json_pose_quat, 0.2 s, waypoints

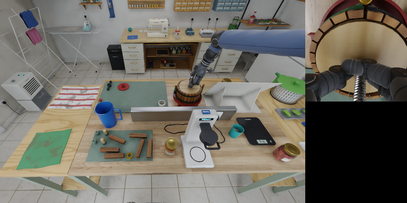R 929 -302 184, 7 28 -96, -100 1 -7, 0, tips 0 -12 176, 15 -11 158, -15 29 182. Base. Head 0 46. Camera 141 -9 806, 69 0 -72, 0 -100 -1
{"arm": {"position": [0.929, -0.302, 0.184], "rotation": [0.127, -0.699, 0.700, 0.075], "gripper": 0.000, "thumb": [0.000, -0.012, 0.176], "index": [0.015, -0.011, 0.158], "middle": [-0.015, 0.029, 0.182]}, "base": [0.000, 0.000, 0.000], "head": [0.000, 0.803]}

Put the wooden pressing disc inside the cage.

{"arm": {"position": [0.926, -0.300, 0.146], "rotation": [0.128, -0.699, 0.700, 0.075], "thumb": [0.000, 0.018, 0.160], "index": [0.015, -0.014, 0.156], "middle": [-0.015, 0.014, 0.178]}}
